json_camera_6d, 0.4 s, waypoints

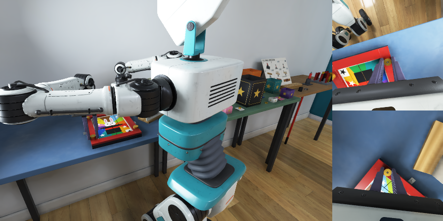R -258 0 1094, -3 91 42, 87 23 -43, 24. L -340 118 831, -2 91 42, -93 13 -33, 25. Base. Camera 1323, 3 -91 -42
{"right": {"position": [-0.258, 0.000, 1.094], "rotation": [0.486, -0.355, 0.799, 0.874, 0.227, -0.431], "gripper": 0.024}, "left": {"position": [-0.340, 0.118, 0.831], "rotation": [0.356, 0.398, -0.845, -0.934, 0.129, -0.333], "gripper": 0.025}, "base": [0.000, 0.000, 0.000]}

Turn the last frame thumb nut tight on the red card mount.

{"right": {"position": [-0.258, 0.001, 1.093], "rotation": [0.493, -0.353, 0.795, 0.869, 0.230, -0.438], "gripper": 0.039}, "left": {"position": [-0.341, 0.118, 0.831], "rotation": [0.348, 0.399, -0.848, -0.937, 0.124, -0.327], "gripper": 0.040}, "base": [0.000, 0.000, 0.000]}
